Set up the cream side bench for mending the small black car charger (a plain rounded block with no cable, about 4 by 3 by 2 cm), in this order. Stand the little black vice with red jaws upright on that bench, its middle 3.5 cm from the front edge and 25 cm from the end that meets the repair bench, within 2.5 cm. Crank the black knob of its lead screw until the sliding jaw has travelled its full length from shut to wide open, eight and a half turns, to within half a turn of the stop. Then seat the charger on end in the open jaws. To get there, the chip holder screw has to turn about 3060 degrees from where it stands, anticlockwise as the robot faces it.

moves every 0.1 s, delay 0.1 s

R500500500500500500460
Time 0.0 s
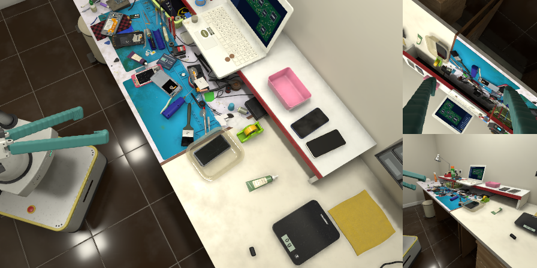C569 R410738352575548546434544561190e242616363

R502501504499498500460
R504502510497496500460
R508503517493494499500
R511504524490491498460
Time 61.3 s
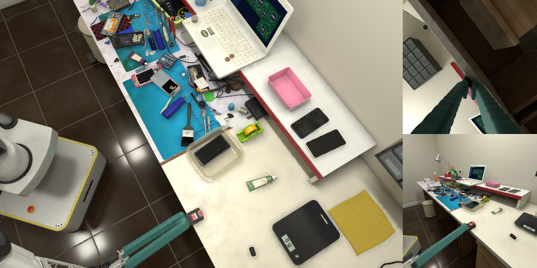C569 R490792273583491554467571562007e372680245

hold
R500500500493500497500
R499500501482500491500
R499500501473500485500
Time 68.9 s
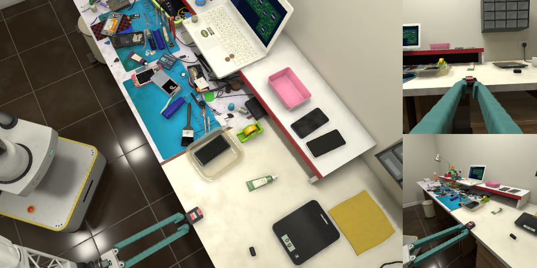C569 R489796271586512549546523414018e363665255

R498498502534500518500
R499499502534500518500
R499498502534500518500
R499497502535500519500
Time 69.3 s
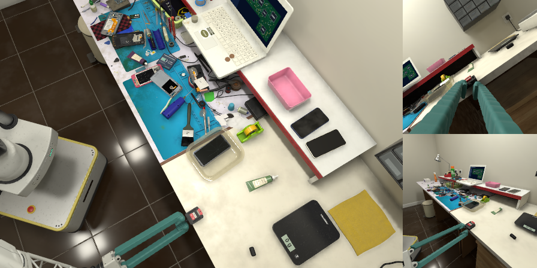C569 R489795272584509554532572439018e364668252

R499496502537500519500
R499497501537500519500
R500497500538500519500
R500496500538500519500
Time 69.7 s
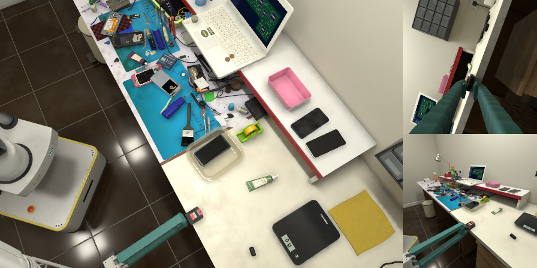C569 R488794272582503557506599487018e366672249

R500496500538500520500
R500497500539500520500
R501497500536500518500
R502498499530500515500
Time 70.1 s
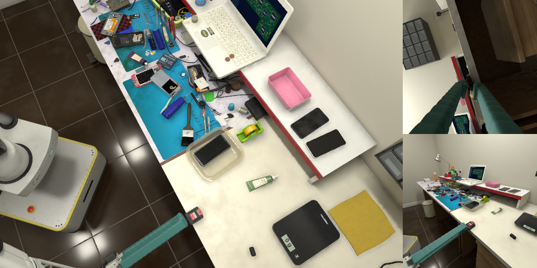C569 R488793272583495556476587543018e369677246

R503498500520500510500
R504499501509500504500
R503499502
R502500501
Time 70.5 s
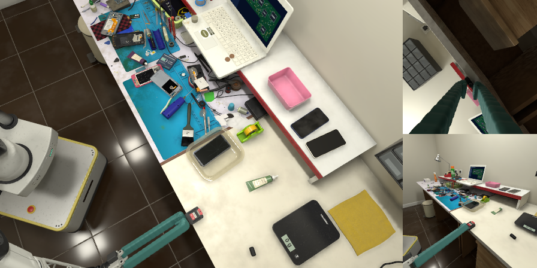C569 R490792273584492554467571562018e371679245

R502500501
R501500501500500500500
hold
hold
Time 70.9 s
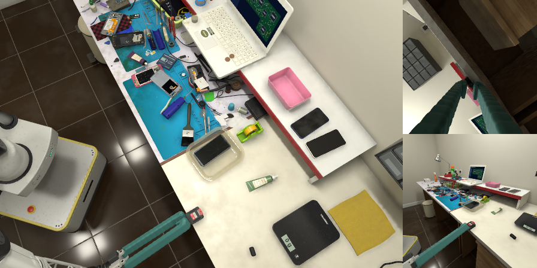C569 R490792273584492554467571562018e372679246

R500500500500500500482
hold
hold
hold
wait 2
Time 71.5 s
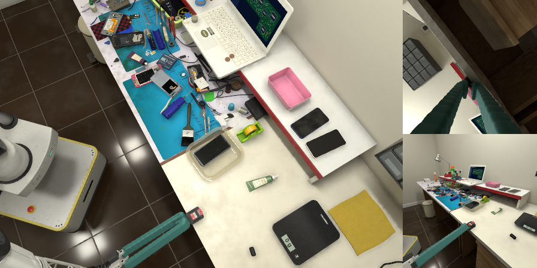C569 R490792273584492554467571562006e372679246

hold
hold
R500500501495500497500
R499499501485500492500
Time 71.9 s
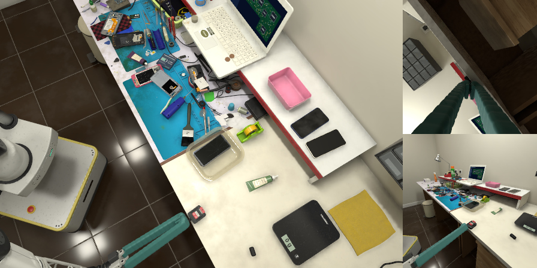C569 R490792273584492554467571562000e372679246

R499500501474500486500
R499501501467500482500
R500503501463500481500
R499503501462500480500
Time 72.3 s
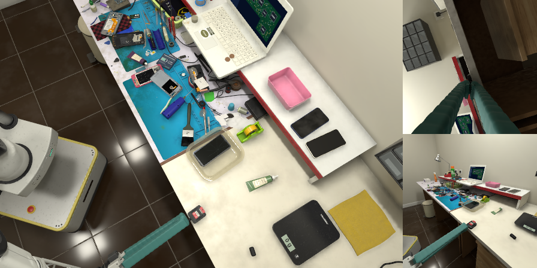C569 R490792273582495556483593533000e370677246

R499503500462500480500
R500503500462500481500
R500503500462500481500
R500503499463500481500
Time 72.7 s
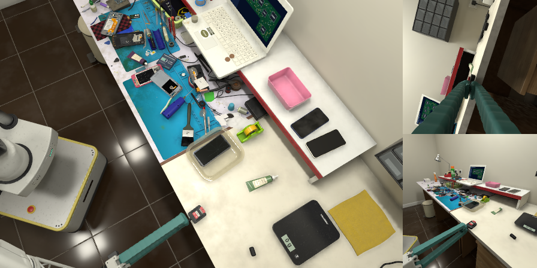C569 R490794273582503557513597477000e367673249

R501503498464501481500
R501502498465501482500
R501501498466500482500
R501501498466500483500
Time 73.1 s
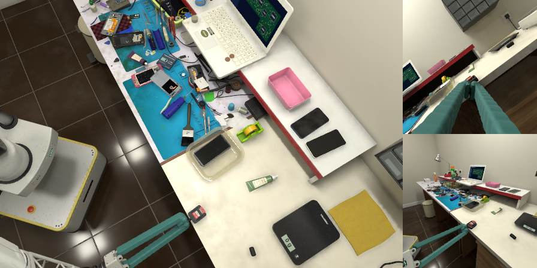C569 R490795273584508553536564432000e365668252

R501501498466500483500
R501500497467501483500
R502501497467501483500
R502499498467500482500
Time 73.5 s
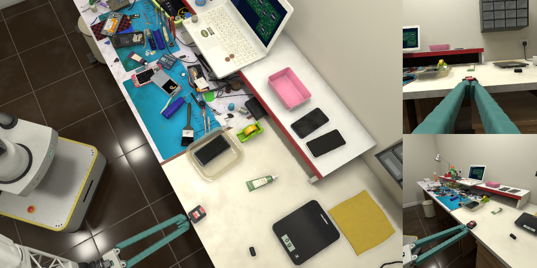C569 R491796271587512548547512412000e363665255

R501499497467500482500
R501499497467500483500
R501498498467500483500
R501498498467500482500
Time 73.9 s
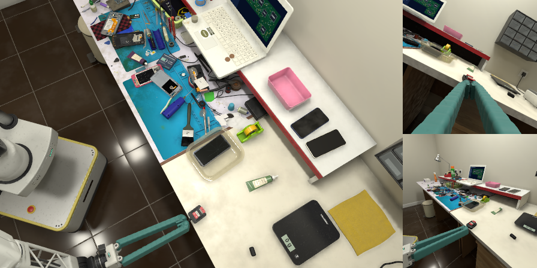C569 R491795270590511542543457420000e363664257

R501498497467500482500
R500498498468500482500
R500497499468500482500
R501497499467501482500
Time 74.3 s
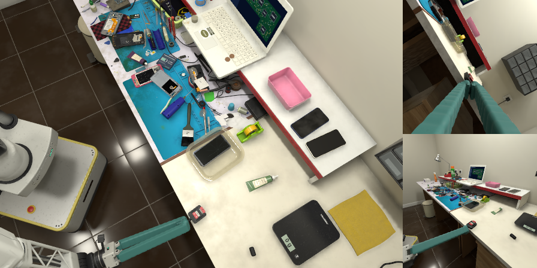C569 R492794269592507538526416453000e365665257

R500496499466500481500
R500498500466500481500
R500497500467500481500
R500496501467500481500
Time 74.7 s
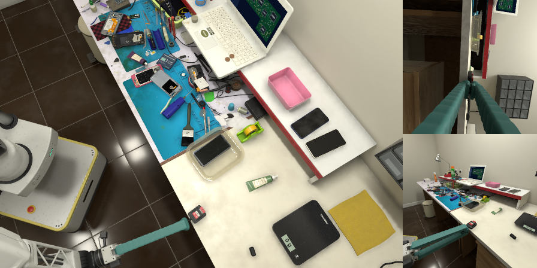C569 R492793269593500536500400501000e368669254

R499497501466500481500
R499498501466500481500
R499497501465500481500
R499497502465499481500
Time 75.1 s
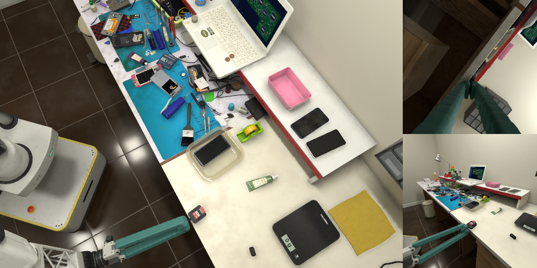C569 R491792269592494538474417550000e371674251

R498498503464499480500
R498499502464500480500
R498499502466500481500
R499499502471500484500
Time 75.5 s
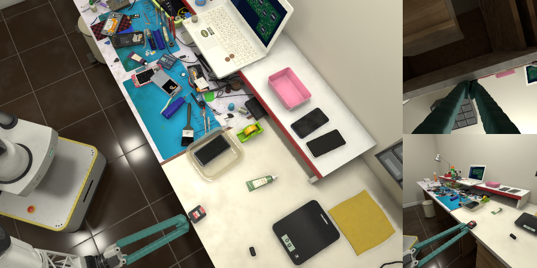C569 R491791270590489543456465583000e372678248

R499501502479499488500
R499501502490500494500
R500502501
R500500501500500500500
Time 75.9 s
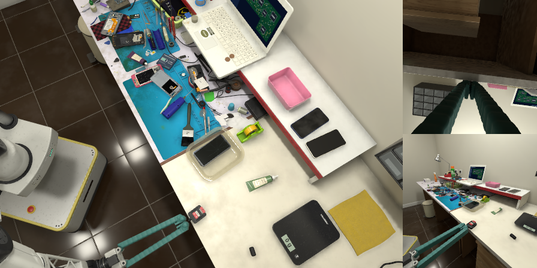C569 R490791271588488547453500588000e373680246

hold
hold
hold
R494499497501500501533
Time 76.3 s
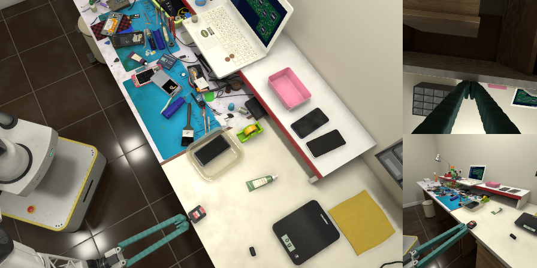C569 R490791271588488547453500588000e373680246

R489498494504499503500
R490493494514497510500
R495488496523495517500
R497484498527495521500
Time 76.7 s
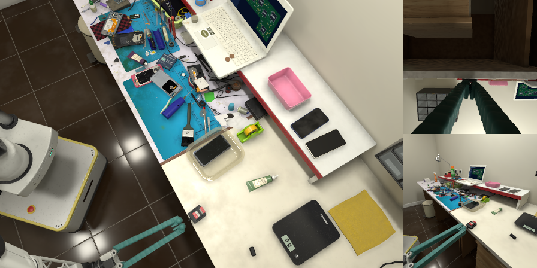C569 R487789269587490547452482586001e369678245

R499485500527496522500
R500486501527497521500
R500486501527498521500
R500486500527498522500
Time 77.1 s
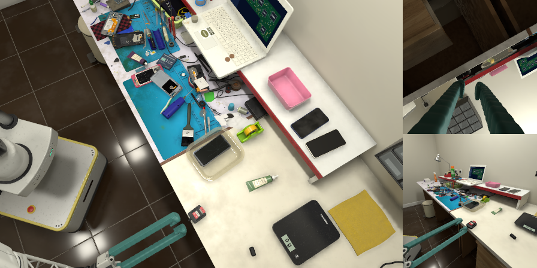C569 R487783269587497550460436566033e362668250

R501487501527498522500
R503488501526499522500
R504490503526500522500
R505492504527501522500
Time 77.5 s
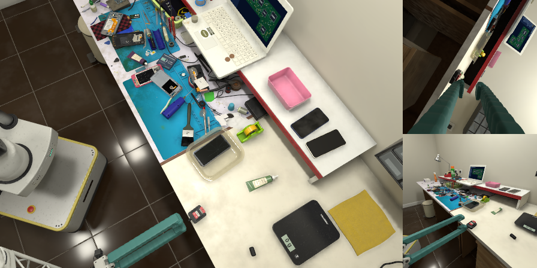C569 R487777269585504553485407532033e357660256

R506495504527502523500
R507495504526502523500
R509497505525503522500
R510501505526503523500
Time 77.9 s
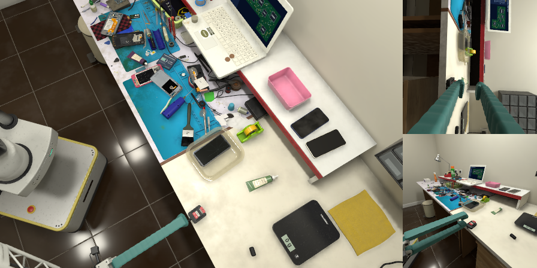C569 R490775271583511554518402493033e354655261

R511500507526504523500
R512501507526505524500
R513502508526505524500
R513502507525506524500
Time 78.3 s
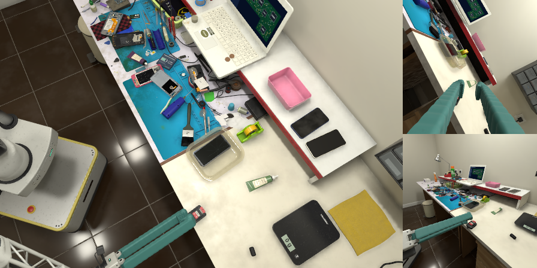C569 R495776274581518555548424455033e354652266

R512503507524506524500
R512503508524507523500
R513504507524508523500
R516507511522508522500
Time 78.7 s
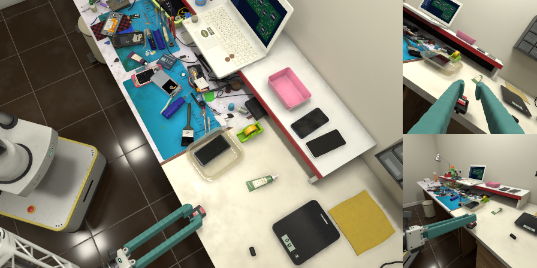C569 R501777277578526557562466429033e356651270

R520513513520507520500
R518517512513505513500
R514515510505503505500
R509511507
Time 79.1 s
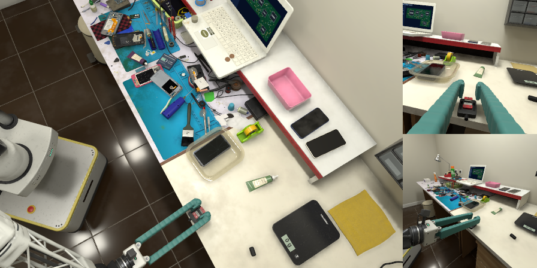C569 R508783282576531557560500420033e361653273

R506508504
R504506503
R504506504
R502505503
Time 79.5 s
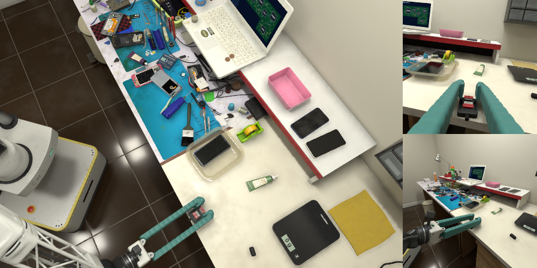C569 R511787284577531556559500419033e365655273

R501502501
hold
hold
R500500500500500500484
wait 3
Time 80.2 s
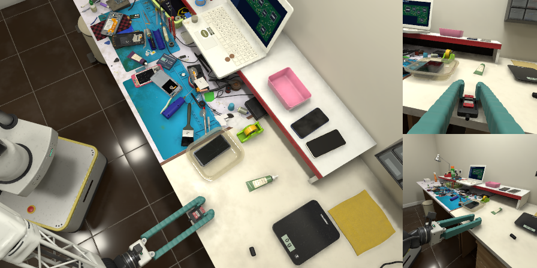C569 R512788284577531556559500419033e366655273

hold
hold
hold
R499497499
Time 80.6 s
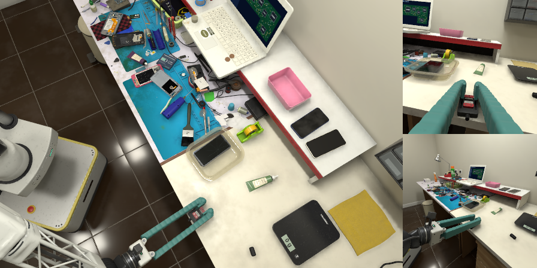C569 R512788284577531556559500419022e366655274

R499493499
R497493496500503500500
R495495492500506500500
R494498491500508500500
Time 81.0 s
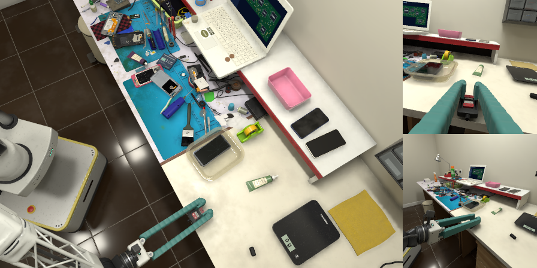C569 R511785283578530554557500418022e364654274

R494499492500507501500
R496500495499505501500
hold
R500500500
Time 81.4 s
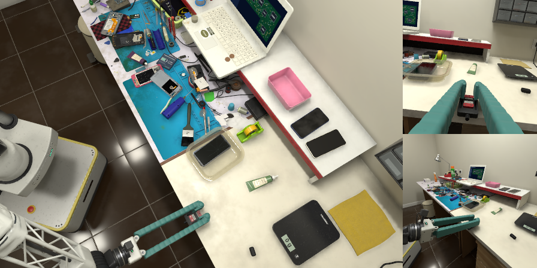C569 R509785280583531547549500413022e360650277

hold
hold
hold
R500500500
R500502500
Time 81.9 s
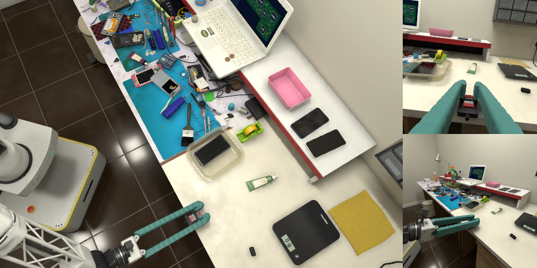C569 R509785280583531547549500413022e360650277

R499504500500500501500
R499504501
R500504501
R500504500
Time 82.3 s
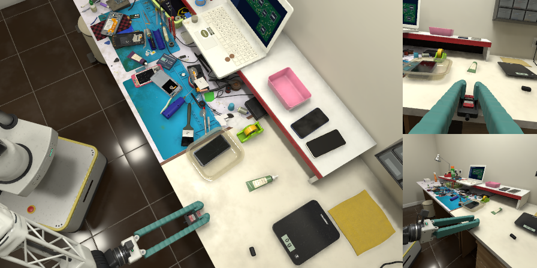C569 R508787280583531547549500413022e360650277

R500504500
R500505500
R500500500
hold
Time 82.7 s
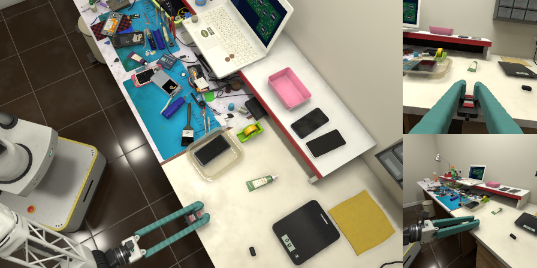C569 R508788280583532547549500413022e361651276

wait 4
R500499500500500500511
hold
hold
R500500500
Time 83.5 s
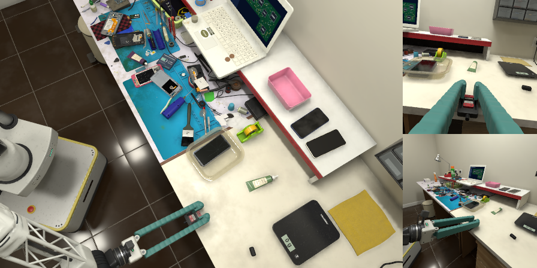C569 R509788280583531547549500413022e361651277

hold
hold
hold
hold
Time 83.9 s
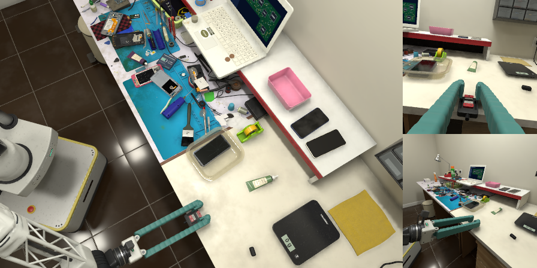C569 R509788280583532547549500413033e361651277

R499498500
R498495499
R497492498
R495490497
R491489496
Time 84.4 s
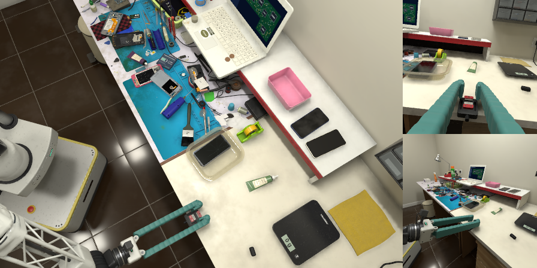C569 R508786280583531547549500413033e359650277

R485489492
R479490487
R474493484501500500500
R472496485506501502500
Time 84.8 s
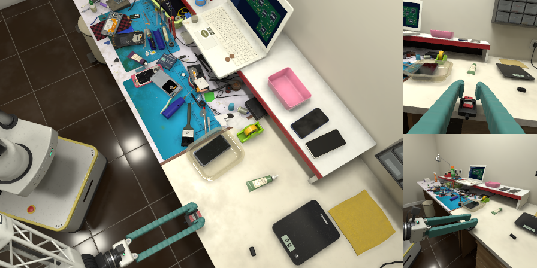C569 R502781276583531546549500413033e353646277

R472499485518504507500
R474501487529507511500
R478502490536508513500
R483502492539507514500
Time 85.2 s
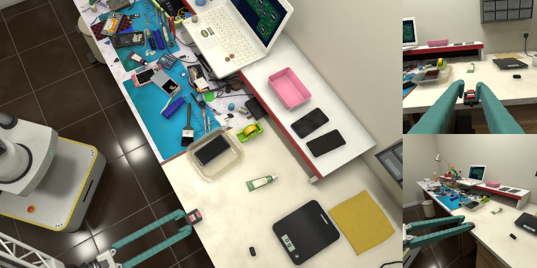C569 R490780270583527548542526413033e348646271

R487504494540506515500
R489505495540505515500
R491505497540504516500
R494507498540503516500
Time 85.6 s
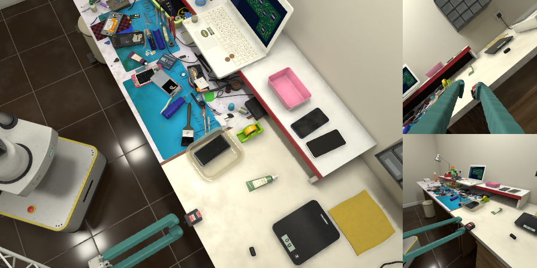C569 R483782267584516552521578441033e350653260

R497508500540503516500
R500510501540502516500
R503511502540500516500
R505512503540498517500
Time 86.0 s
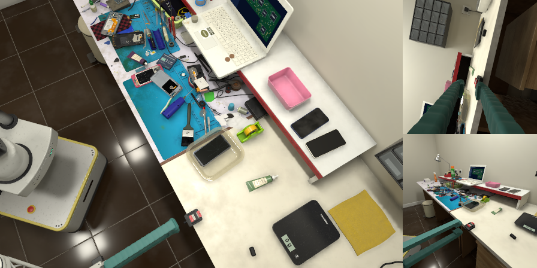C569 R481785267584506554496600496033e356663251

R506512504539498517500
R506511504535498515500
R505510503528498512500
R503506502519498508500
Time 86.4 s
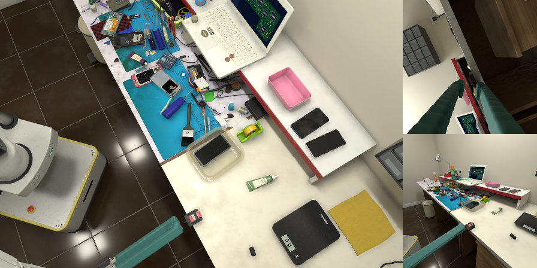C569 R484790268583495556472582549033e365676243

R501502501509499503500
hold
R500500500
hold
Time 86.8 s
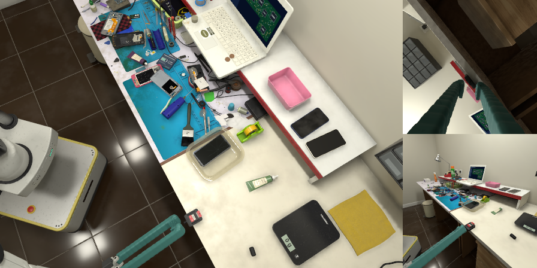C569 R485792269582491556465570562033e368680241

R501500501500500500485
R505499503499500500500
R508499505
R509500506
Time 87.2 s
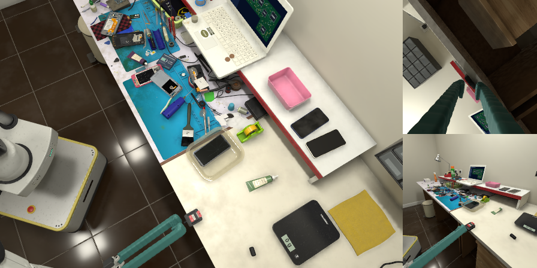C569 R486792269582491557465571561029e369680242

R509501506
R507500504
R505499502
R503499501
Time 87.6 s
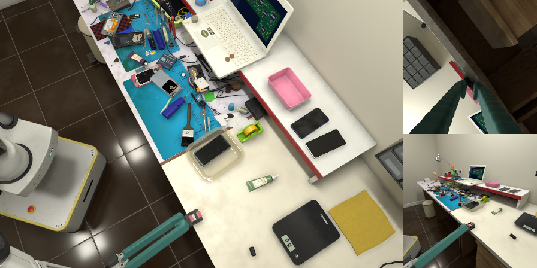C569 R489792271582492557465571561018e371680244

R502500502
R501500501
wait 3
R500500500500500500491
R500500500500500500491
R500500500500500500491
hold
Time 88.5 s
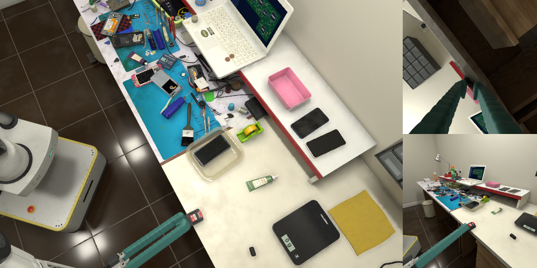C569 R490792272582492556465571561018e372680244

hold
R500500500500500500489
hold
hold
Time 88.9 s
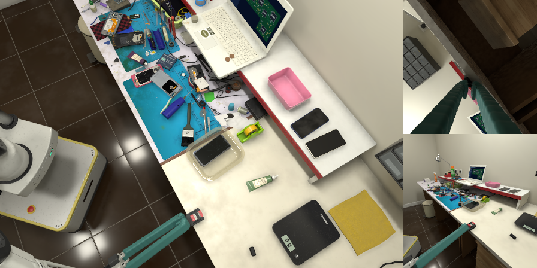C569 R490792272582492556465571561008e372680244

hold
hold
hold
hold
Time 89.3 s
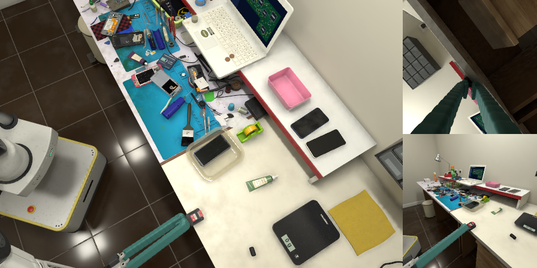C569 R490792272582492556465571561007e372680244

R500500501496500497500
R499499501487500492500
R499499501477500487500
R499501501469500483500
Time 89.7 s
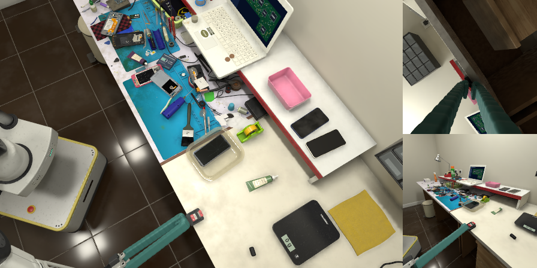C569 R490792272582492557469578555007e371680244

R499502501464500480500
R499503501463500479500
R500503500463500479500
R500503500462500479500
